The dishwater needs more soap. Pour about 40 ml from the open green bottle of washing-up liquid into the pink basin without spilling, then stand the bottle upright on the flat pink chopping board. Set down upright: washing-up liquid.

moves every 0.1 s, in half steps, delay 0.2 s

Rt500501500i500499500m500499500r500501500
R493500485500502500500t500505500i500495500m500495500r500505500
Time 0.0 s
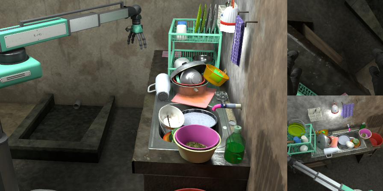C526 R482681819500600500436500576126t518426647i518574647m482574647r482426647e465620800

R484500459503506500500
R472500425504510499500t500504500i500496500m500496500r500504500
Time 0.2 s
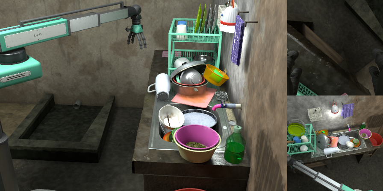C526 R482681819500600500436500577126t518427647i518573647m482573647r482427647e465620800

R463500400504516499500t500500501
R459500385507520499500t500509502i500485503m500485503r500515503
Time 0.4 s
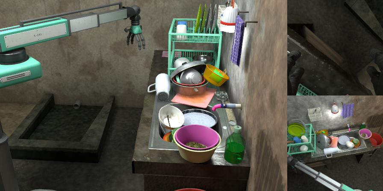C526 R480681813500600501438499578122t518431647i518569647m482569647r482431647e464620796

R461500381510522500500t500502500i500499500m500499500r500501500
R465498380510528500500t500507501i500488502m500488502r500512502
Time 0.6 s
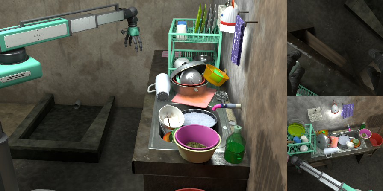C526 R475681801500600503444498583120t518431647i518568647m482568647r482433647e459620784

R471498378510532500500t500515501i500476501m500476501r500524501
R491496381513538500500t500497498i500505498m500505498r500495498
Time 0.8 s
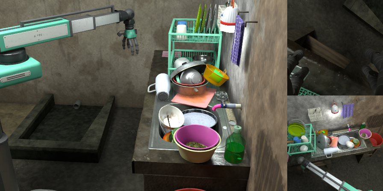C526 R471681787501600508451494587110t518436648i518562648m482562648r482438648e453620769

R512496389516544501500t500492498
R537496405518546501500t500489498
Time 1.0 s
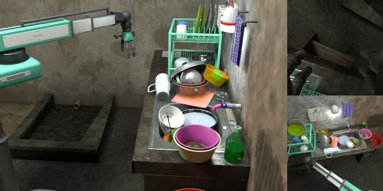C526 R469681774502599512464490593088t518445649i518549650m482549650r482452650e449620754

R560494420518548501500
R572492426517548499500
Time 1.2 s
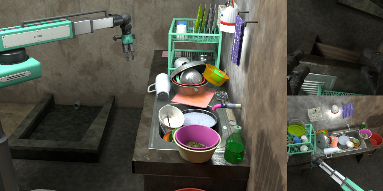C526 R471680762505598518481483597111t518435647i518562648m482562648r482438648e447620739

R575490427517548499500
R571488425518548501500
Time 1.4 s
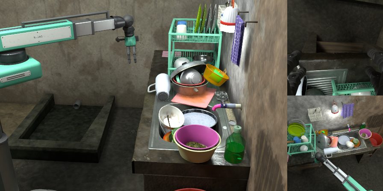C526 R479679753508597524499476597116t518434647i518566647m482566647r482434647e451620728

R569488423518548501500
R567486420520546500500
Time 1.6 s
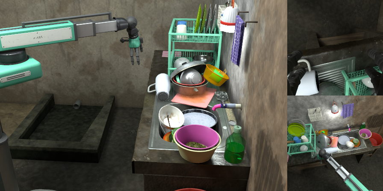C526 R487678745513595529517469594117t518433647i518566646m482566646r482434647e456620719

R567486417521546501500
R566486416521548501500
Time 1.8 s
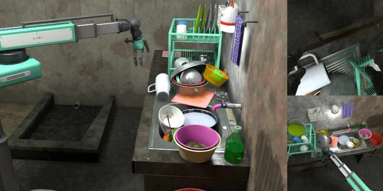C526 R495677737518593533534462586117t518433647i518566646m482566646r482434646e460620709

R565484414520548500500
R560482410521546501500
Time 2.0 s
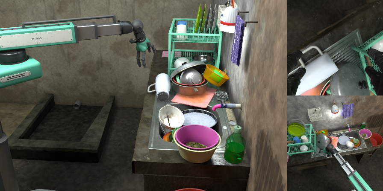C526 R503675727524590537549456575117t518433647i518566646m482566646r482434646e464620699

R560482408523546500500
R561482406523546500500
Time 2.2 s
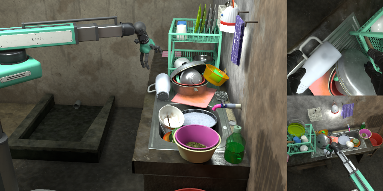C526 R510673718531587539562450561117t518433647i518566646m482566646r482434646e467620689

R562480404523546500500
R563478398524546499500
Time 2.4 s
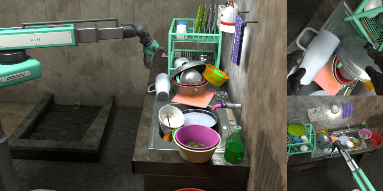C526 R517671707537583541571446544117t518433647i518566646m482566646r482434646e469620680

R561478396524544499500
R558480396524544499500
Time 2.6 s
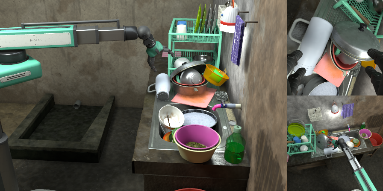C526 R525668696544579541578443526117t518433647i518566646m482566646r482434646e472620670

R557480395524544499500
R553480393526542498500
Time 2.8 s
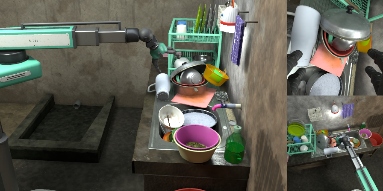C526 R532666685551575541581441507117t518433647i518566646m482566646r482434646e474620660

R550480392525538496500
R550478392523538497500
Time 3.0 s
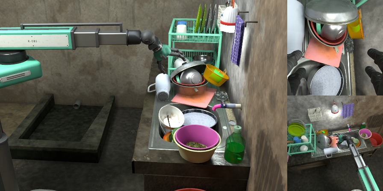C526 R538663672558571539580442487117t518433647i518566646m482566646r482434646e477620651

R548476389523538497500
R544478387525538496500
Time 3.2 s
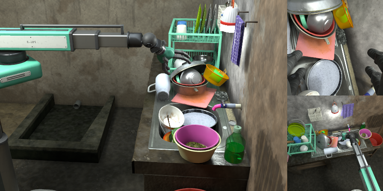C526 R544661660565567537576443470117t518433647i518566646m482566646r482434646e479620642

R542478388525536496500
R540480388525534496500
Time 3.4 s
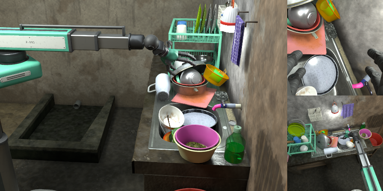C526 R550658648570563533570446454117t518433647i518566646m482566646r482434646e481620633

R535480386523534494500
R531478384523534494500
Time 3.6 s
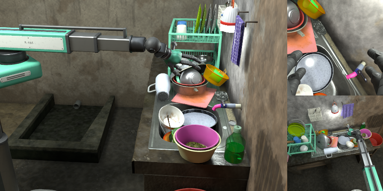C526 R554656635575559529562451439117t518433647i518566646m482566646r482434646e483620624

R530478383525532493500
R529478381525532493500
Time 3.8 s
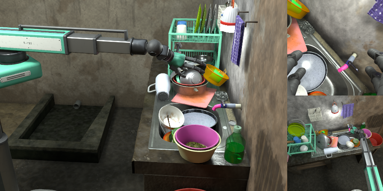C526 R558654622580555524553456427117t518433647i518566646m482566646r482434646e485620615

R525480382522532493500
R520480383522530493500
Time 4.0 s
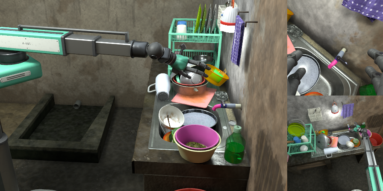C526 R562651608584551520542463417117t518433647i518566646m482566646r482434646e486620606

R517480382524528492500
R515480382524528492500
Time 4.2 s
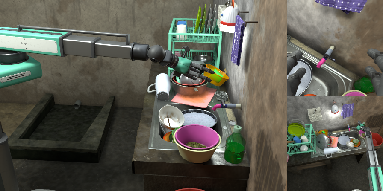C526 R565649595587547514531469410117t518433647i518566646m482566646r482434646e487620597

R512480382523528490500
R508480380523528490500
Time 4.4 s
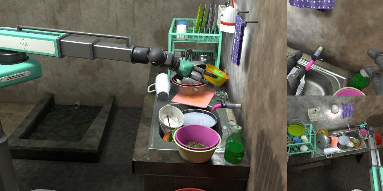C526 R567647581590544509520478405117t518433647i518566646m482566646r482434646e488620588

R505482379523528490500
R503484396518524491500
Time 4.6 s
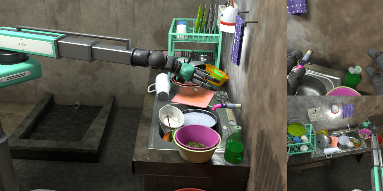C526 R568644568592540503509486401117t518433647i518566646m482566646r482434646e489620579

R501488423514518492500
R500492454509510495500
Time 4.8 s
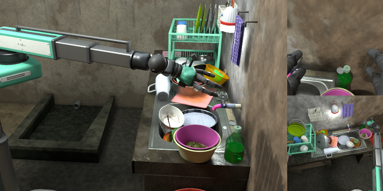C526 R569642554593537497499495400117t518433647i518566646m482566646r482434646e489620570

R499498483503504498500
hold
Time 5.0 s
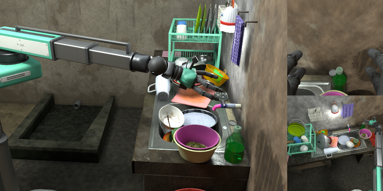C526 R569641547594535493493500400117t518433647i518566646m482566646r482434646e489620564

R500500503
hold
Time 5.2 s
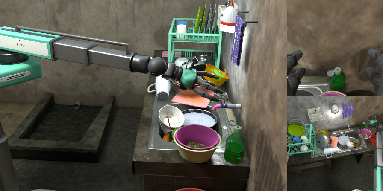C526 R569641546594534493492501400117t518433647i518566646m482566646r482434646e489620562

R500504500
R501512502e501512502
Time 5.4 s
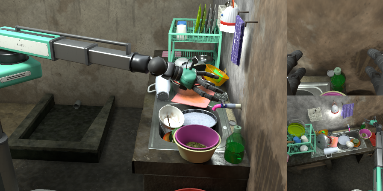C526 R569641546594534493492500400117t518433647i518566646m482566646r482434646e489620562

R500524500e501522502
R500534500e501534502
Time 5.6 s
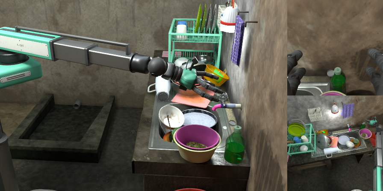C526 R569641546594534493492500400117t518433647i518566646m482566646r482434646e489620562

R500544500e501540502
R500554500e503542500
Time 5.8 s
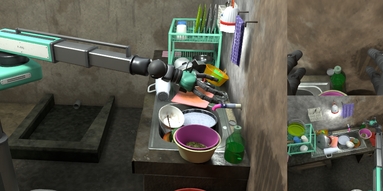C526 R569645546594534493492500400117t518433647i518566646m482566646r482434646e489623563

R500556500e503544500
R500552500e503542500
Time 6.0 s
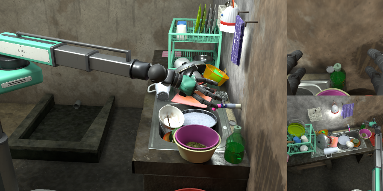C526 R569650546594535493492500400117t518433647i518566646m482566646r482434646e489627563

R500548500e501542502
R500550500e501542502
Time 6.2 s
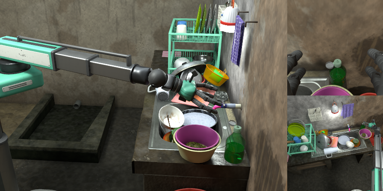C526 R569655546593536493492500400117t518433647i518566646m482566646r482434646e489632562

R500548500e501542502
R500550500e501542502
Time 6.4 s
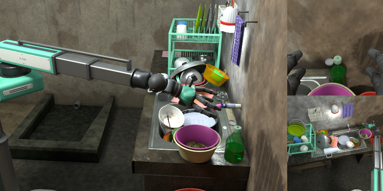C526 R569660546593536493492500400117t518433647i518566646m482566646r482434646e489637562

R500548500e501542502
R500548500e501542502
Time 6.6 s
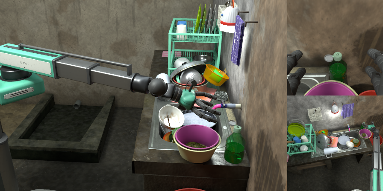C526 R569665546593536493492500400117t518433647i518566646m482566646r482434646e489642562

R500548500e501542502
R500548500e501542502
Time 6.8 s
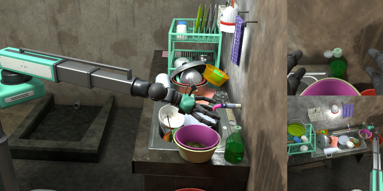C526 R569670546593536493492500400117t518433647i518566646m482566646r482434646e489647562

R500548500e501542502
R500548500e501542502
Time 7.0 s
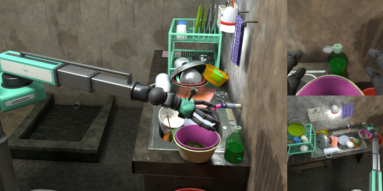C526 R569675546593536493492500400117t518433647i518566646m482566646r482434646e489652562

R500542500e498542501
R500530500e498536501
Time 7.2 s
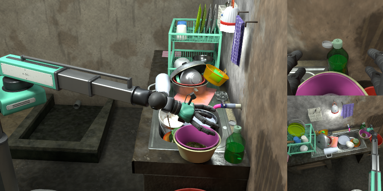C526 R569680546593536493492500400117t518433647i518566646m482566646r482434646e489657562

R500516500e498520501
hold
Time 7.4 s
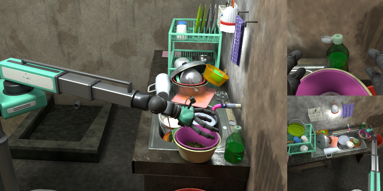C526 R569685546594535493492500400117t518433647i518566646m482566646r482434646e489662563

hold
R514502499500504503500t500505500i500496500m500496500r500504500
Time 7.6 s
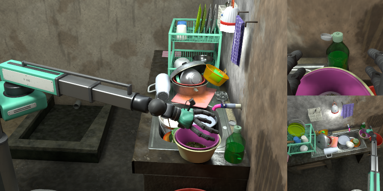C526 R569686546594534493492500400117t518433647i518566646m482566646r482434646e489665563

R530508497501510504500t500507500i500495500m500495500r500505500
R546516497502514509500i500495500m500495500r500505500
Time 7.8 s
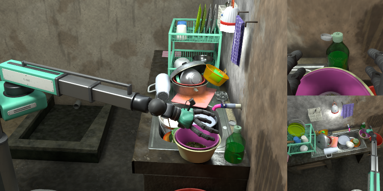C526 R569686546594534492492500400117t518434647i518566646m482566646r482434646e489665563

R556522494501518512500i500495500m500495500r500505500
R559530495502518516500i500495500m500495500r500505500
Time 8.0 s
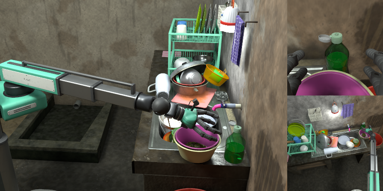C526 R573687546592536488487500401107t518439647i518562647m482562647r482438647e493665564

R555534493505514519500t500501500i500495500m500495500r500505500
R549538492504508522500t500502500i500495500m500495500r500505500
